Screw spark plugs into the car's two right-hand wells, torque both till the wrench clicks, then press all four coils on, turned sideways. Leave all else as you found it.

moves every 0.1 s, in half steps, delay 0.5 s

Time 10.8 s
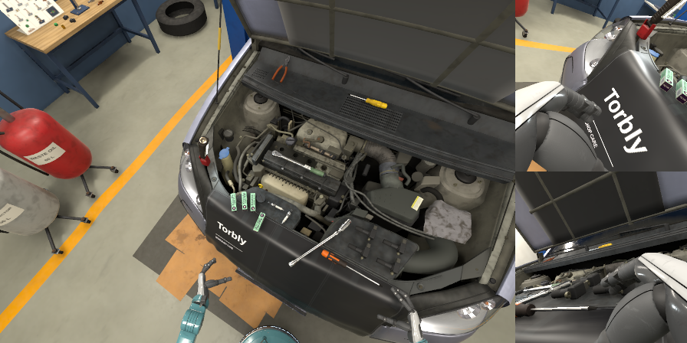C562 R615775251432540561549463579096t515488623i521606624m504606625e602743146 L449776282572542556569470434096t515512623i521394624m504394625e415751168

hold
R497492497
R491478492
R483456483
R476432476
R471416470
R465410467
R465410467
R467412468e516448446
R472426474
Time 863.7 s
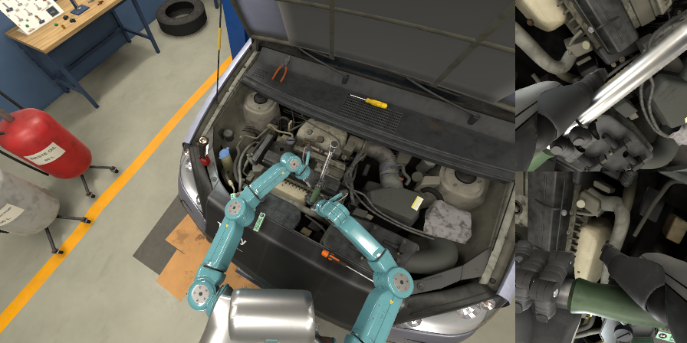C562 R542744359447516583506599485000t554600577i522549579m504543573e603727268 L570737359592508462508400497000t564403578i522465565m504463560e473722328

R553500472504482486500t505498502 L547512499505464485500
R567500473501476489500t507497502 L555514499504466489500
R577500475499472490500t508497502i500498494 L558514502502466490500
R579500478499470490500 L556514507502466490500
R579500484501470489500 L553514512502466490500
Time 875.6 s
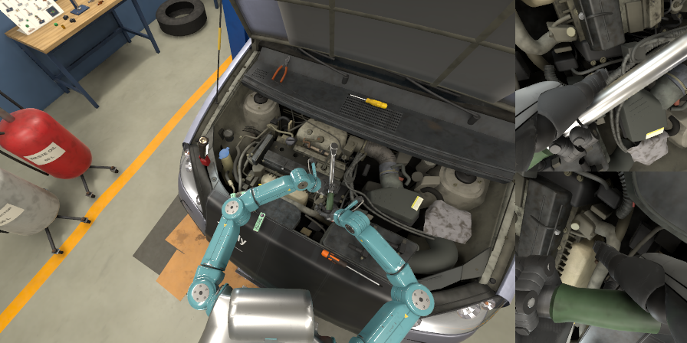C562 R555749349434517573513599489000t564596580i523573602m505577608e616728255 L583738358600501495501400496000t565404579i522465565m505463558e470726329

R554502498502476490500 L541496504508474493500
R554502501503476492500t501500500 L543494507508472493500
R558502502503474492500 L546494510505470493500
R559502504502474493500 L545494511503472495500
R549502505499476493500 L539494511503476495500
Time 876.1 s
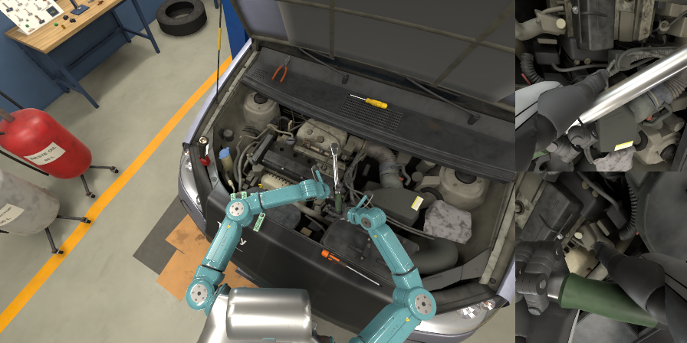C562 R564749346418521554523597497000t564596580i523575603m505578609e618729252 L590739361598495521497400492000t565404579i522465563m505463555e476724327

R527504503 L522496507503484497500
R507504499497494497500 L508496501502492499500
R499504498499498498500
hold
L503498497
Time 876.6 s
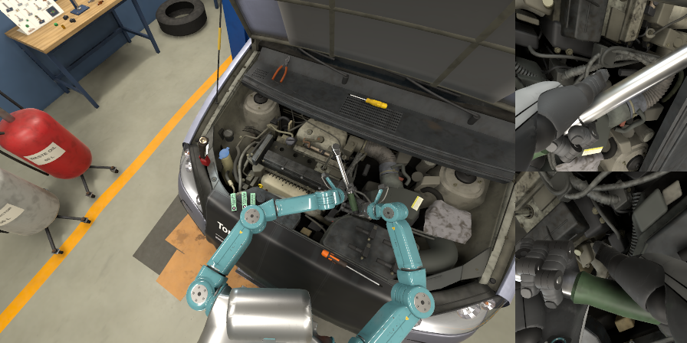C562 R580748345409524535528596507000t565596580i523575603m505578609e616728255 L601738364590489542494401487000t565404580i522465563m505463555e490722320

hold
Ri500493496m500492495
R495504497i500489492m500487491
R492502497i500489491m500488491
R492498497i499491491m500490490
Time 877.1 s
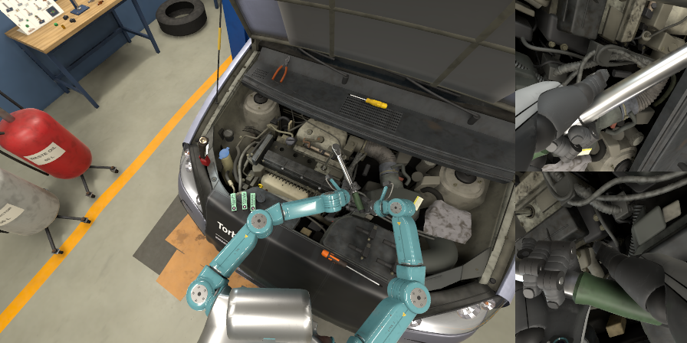C562 R584748346408525529529595509000t565596580i523575603m505578609e614727258 L604738366587487548493401486000t565404580i522465563m505463555e494722316

R492498497i500492490m500491489
R492500497i500493490m500492489
Ri500494490m501493489
Ri500494489m501493488
Ri500500501m500494488
Rm500494487
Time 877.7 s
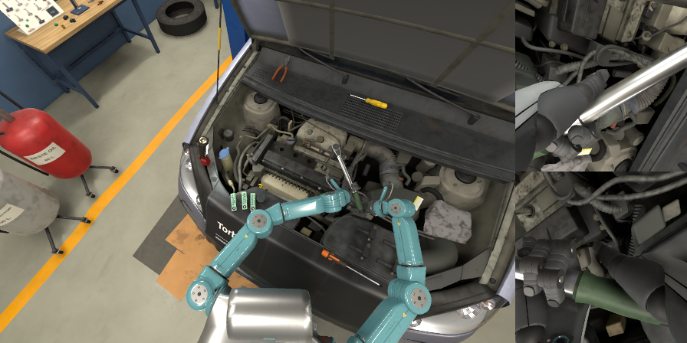C562 R583748345408525529529595509000t565596580i523562592m505564598e614727257 L604738366587487548493401486000t565404580i522465563m505463554e494722316

Ri500500499m499500500
Rm500500499
Ri500498497m500500497
Ri500498496
Ri500498494m500499495
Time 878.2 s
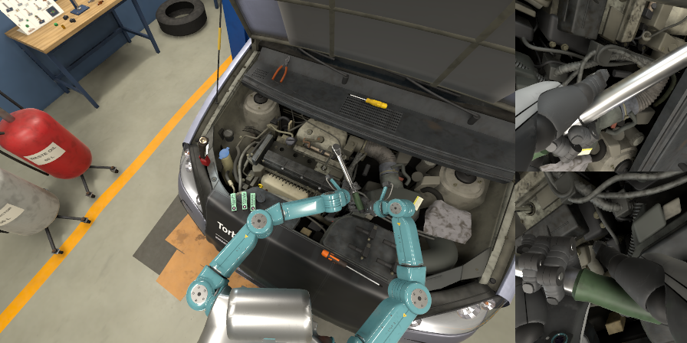C562 R583748345407525528528595509000t565596580i522554581m505552578e614727257 L604738366587488548494401486000t565404580i522465563m505463554e494722316

Ri500498494
Rm500499494
Ri500498494
Rm500499494
Ri500498494
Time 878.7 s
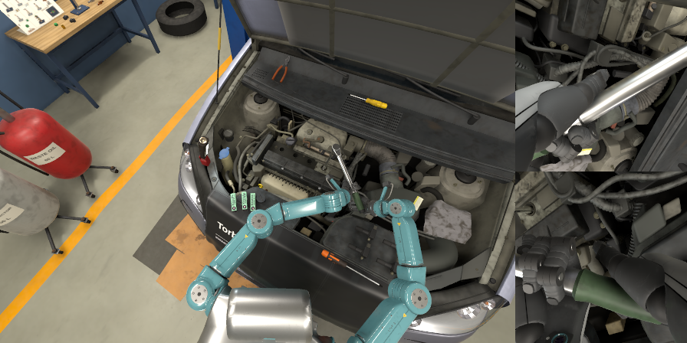C562 R583748345407525528528595509000t565596580i522554581m505550576e614727257 L604738365587488548494401486000t565404580i522465563m505463554e495722316

hold
R493500501499504498500m500499494 L499504498502502499500
R469500498494516500500i500498494 L479506492497518503500
R444500496490530504500 L456508483492536507500
R433500500490536506500i500498494m500500493 L446508481491544508500
R438500502488538508500 L449508484489546509500
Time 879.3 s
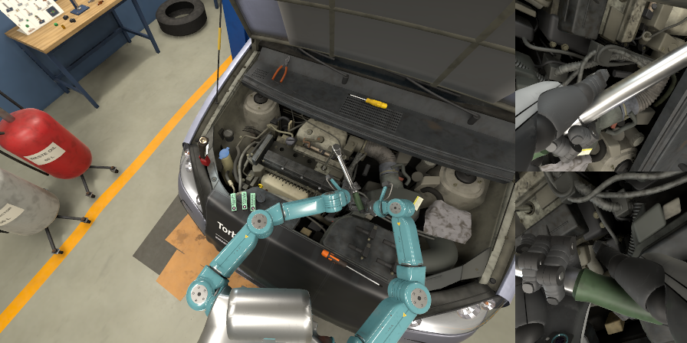C562 R583748345407525528529595509000t565596580i522553580m505548575e614727257 L604737365587488548494401486000t565404580i522465563m505463554e495722316

R436498503488538508500m501500493 L446508486489548512500
R430498505488540508500t497501500 L437506489491550511500
R427498508488542505500e500482500 L432506493491550508500
R425498512489544502500t496502499i500498494m501501492 L429506495491550505500
R420496514492542499500t496502499 L425504499494544505500
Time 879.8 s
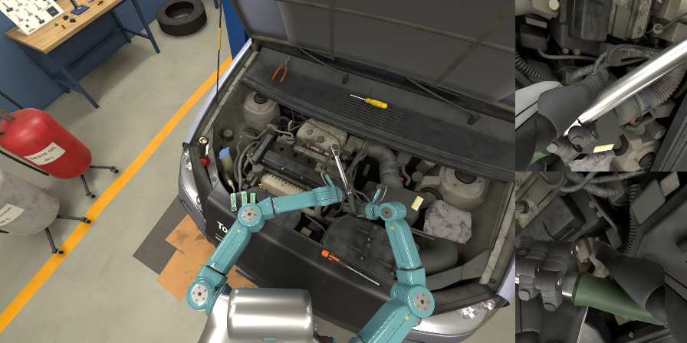C562 R575748345411524539526597501000t565596580i522552580m504547574e616728254 L598738362595494531496400492000t564404579i522465563m505462557e485722323

R414496517495540497500t495502499 L423506503495540504500
R410496518498540494500t495502499m501502491 L420506506495538504500
R411496520499536493500i500499493 L420508509497536505500
R425498515499528490500t497501499m502503490 L434510510497528505500
L447510509
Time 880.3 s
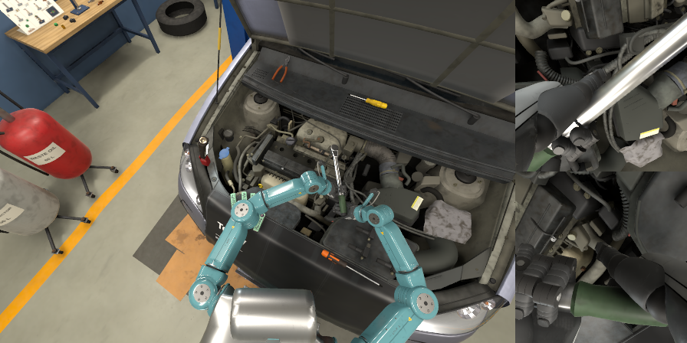C562 R567748346420521556516598487000t561597580i522551580m504544575e617727254 L590739356600503496503400500000t563402578i522465566m504462563e478725327

Ri500498494m502503490
R450498507502512485500i500499494
hold
Ri500499495
R454498505501510486500i501499495 L458510510498510501500
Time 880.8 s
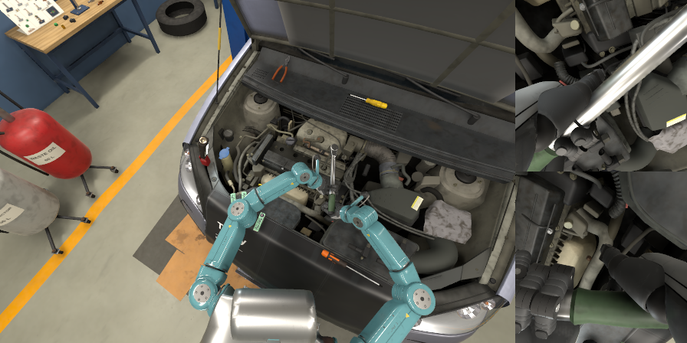C562 R557747349432519570507598480000t555600578i522551577m503542575e615726256 L582738355597505476506400500000t562401578i522465567m504462565e475725328

R472498501504500483500i501499495 L476510513500494500500
R492498494507488481500i500499495 L496512514503476497500
R503498492510480478500i500500495 L509510516506466492500
R509498492511478477500i500500495 L513508518508462488500
R516498494510480478500i500500495m501503490 L517506520509458486500
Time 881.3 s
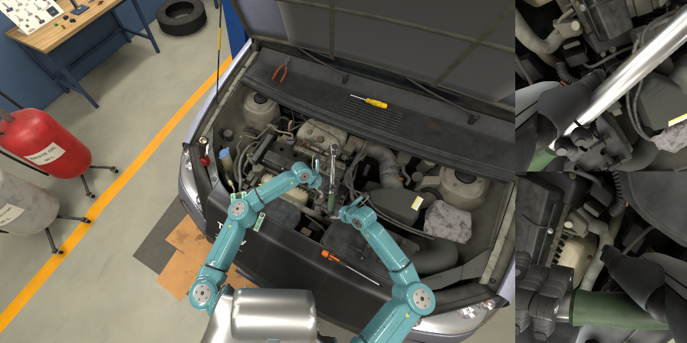C562 R557747349432518571507598481000t554600578i522552572m503542575e615726256 L582738355597506475506400500000t562401578i522465567m504462565e475725328

R526498496508482479500i500500495 L523504520509456486500
R537498497507480481500 L533504519511456485500
R544496499507480483500t502499501i500500495 L538504520511458485500
R531496499505488488500t505498501m500503491 L527506513508474491500
Rt507497502
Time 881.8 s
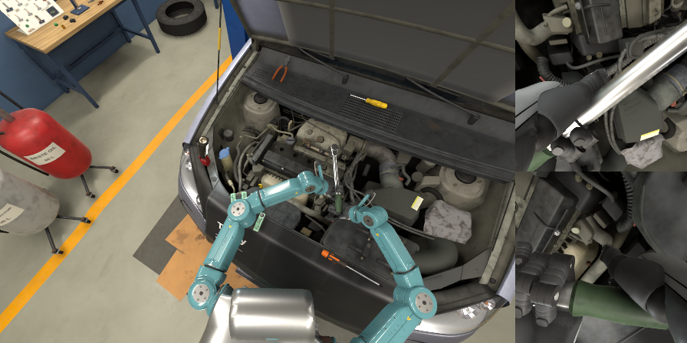C562 R564748347419518556516598492000t554600578i523555567m505543574e617728253 L589739357600501502501400496000t564403578i522466565m504463560e475725327

Rt508497502 L503510503
Rm500503491
Ri500500496m500501493 L503510503503498497500
R503496500500498494500i500498503m500504502 L505510503503496497500
R507494499500496494500t500499500i500500519m500514520 L507510505503494497500
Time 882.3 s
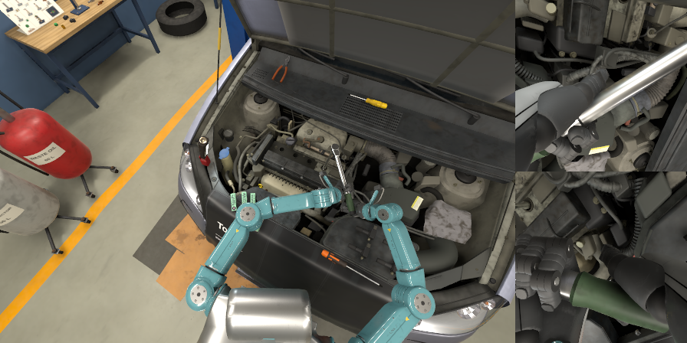C562 R574748345411522539526596505000t556599578i523554565m505542572e617729254 L598737363593491537495401487000t564404579i522465563m505464554e485721322

R510496499499496493500t498501500i500513532m500529533 L510510505502494496500
R511496501499496493500t500499500i499515528m500523526 L511508504502494496500
R511502501499494493500t499500500i500517517m500515512 L511500504503494495500
R510502499503492495500i501509506m500509504 L511500504503492497500
R509500498506492495500i501503502 L511502504502492499500
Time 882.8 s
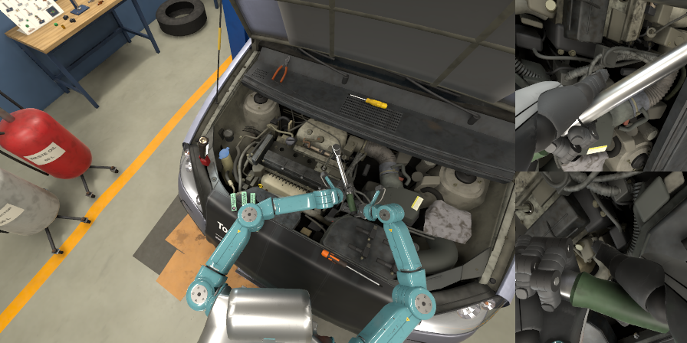C562 R575748345411522539526596505000t566595580i523554566m505542572e617729253 L599737363592491538495401487000t564404579i522465563m505464554e486721322

R510498496510490494500 L511502504502492499500
R511496498512488492500 L510502505500492497500
R513496497512488492500 L510502505502492499500
R511496498512490492500 L511502504502492499500
R510500496510492494500 L511496504
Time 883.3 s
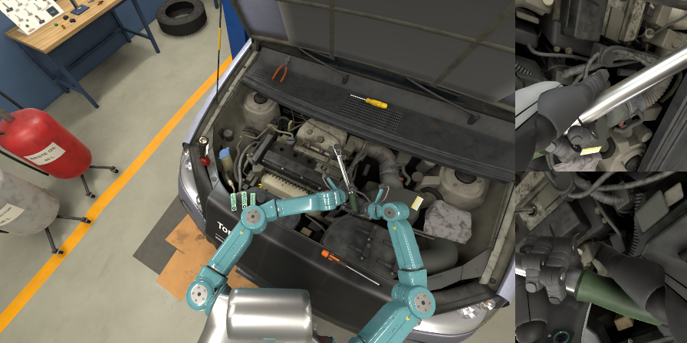C562 R579747345409524535528596509000t564595580i522571600m505570604e617728254 L601738364590489542494401486000t565404580i522465563m505463554e489722320

R506504498505494496500 L507496502500496497500
hold
L500496500500496500500
L500496500
hold
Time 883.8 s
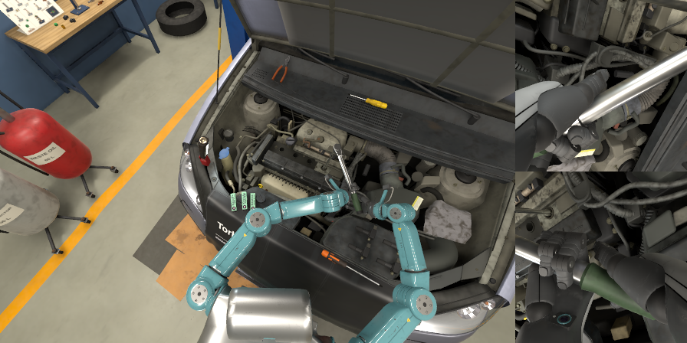C562 R582745344407523528530592523000t564595580i523571600m505574606e617728253 L603738365588488547494401486000t565404580i522465563m505463554e493722317

hold
R499508493i499494495m500493495
R499508487i499490491m500488490
Ri500490491m500489490
R499508496i500492490m500491489
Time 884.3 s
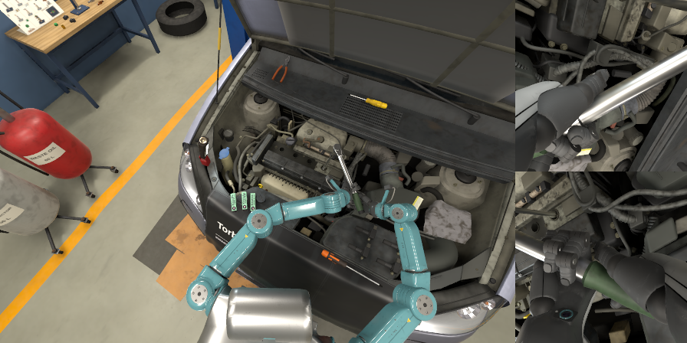C562 R583745344407524527531591527000t564595580i523571600m505574606e617728253 L604738365587487548493401485000t565404580i522465563m505463554e494722316

Ri500500501m500493489
Rm500493489
R499504498i500502502m500493488
R497506500m500493488 L500496500
R497508500i500498498m500500499
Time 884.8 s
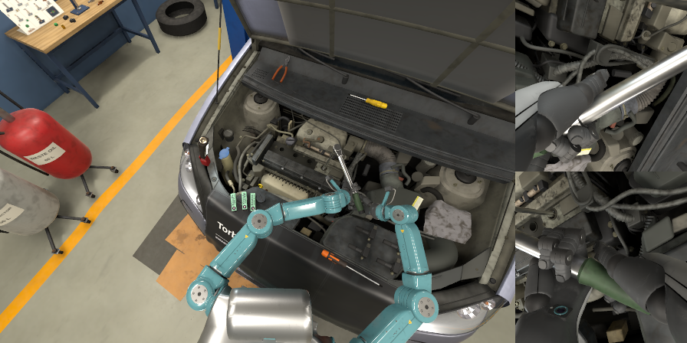C562 R583745343407524526531591527000t564595580i523561592m505562596e618728252 L604738365587487548493401485000t565404580i522465563m505463554e494722316

R497508500i500497497m500500498
Ri500496496m500499497
Ri500496495m500499496
Ri500495494m500499494
Ri500495493m500499494
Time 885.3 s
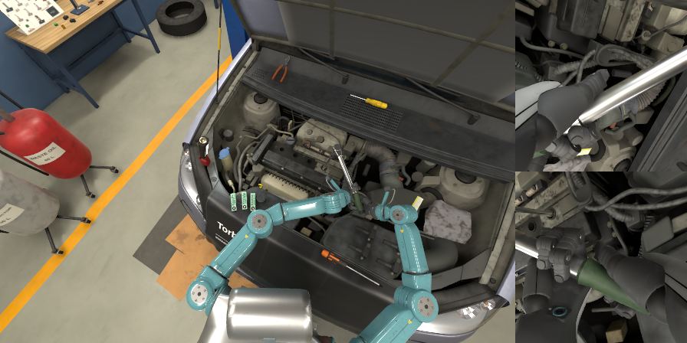C562 R583746343407525526531591526000t564595580i522562593m505551580e618728252 L604738365587486548493401485000t565404580i522465563m505463554e494722316

Rm500499494
Ri500496494m500499494
R497502500501502502500i500496494m500499494
Rm500499494
R499500498i500496494m500499493
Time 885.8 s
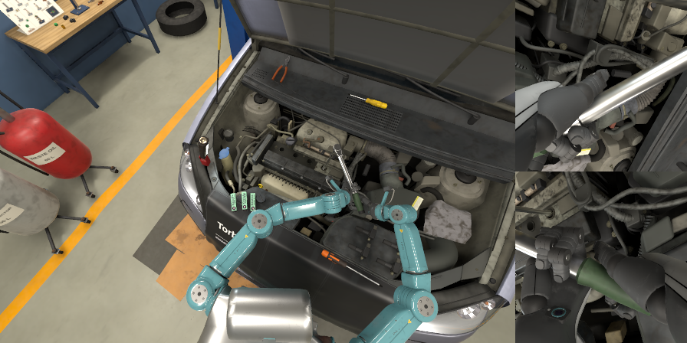C562 R583746343407525526532591526000t564595580i522558589m505550579e618729252 L604738365587486548493401485000t565404580i522465563m505463554e494722316

hold
R500492497496502501500i500496494m500499493
R495484497490504501500 L497496500498502501500
R470484497489516502500i500497494 L475500493494518505500
R444490496490528506500i500497494m500499493 L453508486491536508500
R435494499489536509500i500497493 L446510484491546511500
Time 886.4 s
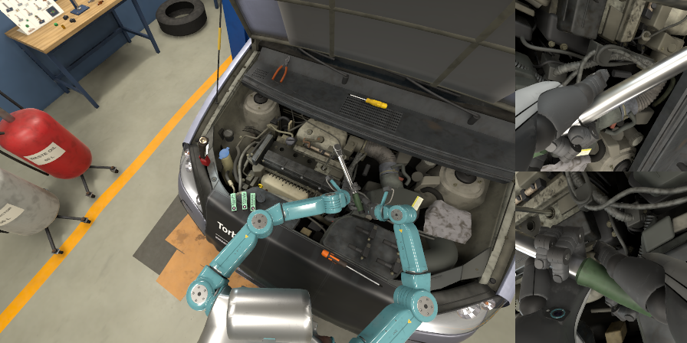C562 R583747343407525526532591526000t565595579i522554587m505547576e618729252 L604738365587487548493401485000t565404580i522465563m505463554e495722316

R440494502489538509500i500497493 L450510485489548512500
R442492503489540509500i500497492m501500493 L446510486489548512500
R437492504489540509500m501500492e503484495 L441508490491548511500
R450492504492532507500t499501500i500498491 L451508495492536507500
R464492502t495503499i500498490m500501492
